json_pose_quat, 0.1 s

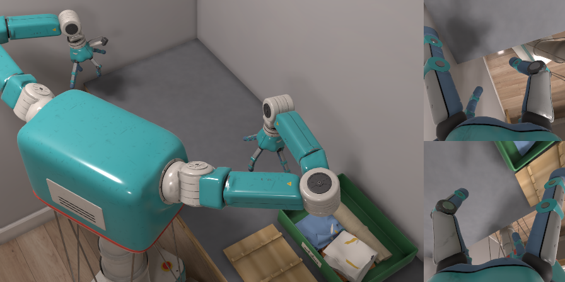R 326 -353 224, -7 4 -100, -94 32 8, 110, tips 0 -62 124, 96 0 109, 0 61 123, -94 0 110. L 386 389 182, 8 -13 -99, 4 -99 13, 69, tips 0 41 123, 97 0 108, 0 -42 123, -96 0 109. Base. Camera -641 -709 1484, 57 32 -76, 51 -86 2
{"right": {"position": [0.326, -0.353, 0.224], "rotation": [0.018, 0.580, -0.813, -0.035], "gripper": 0.110, "thumb": [0.000, -0.062, 0.124], "index": [0.096, 0.000, 0.109], "middle": [0.000, 0.061, 0.123], "ring": [-0.094, 0.000, 0.110]}, "left": {"position": [0.386, 0.389, 0.182], "rotation": [0.064, 0.997, 0.024, 0.037], "gripper": 0.069, "thumb": [0.000, 0.041, 0.123], "index": [0.097, 0.000, 0.108], "middle": [0.000, -0.042, 0.123], "ring": [-0.096, 0.000, 0.109]}, "base": [0.000, 0.000, 0.000]}

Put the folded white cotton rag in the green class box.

{"right": {"position": [0.326, -0.350, 0.224], "rotation": [0.018, 0.580, -0.813, -0.036], "index": [0.096, 0.000, 0.108], "middle": [0.000, 0.062, 0.123], "ring": [-0.097, 0.000, 0.108]}, "left": {"position": [0.386, 0.388, 0.182], "gripper": 0.070, "thumb": [0.000, 0.042, 0.123], "ring": [-0.097, 0.000, 0.108]}}
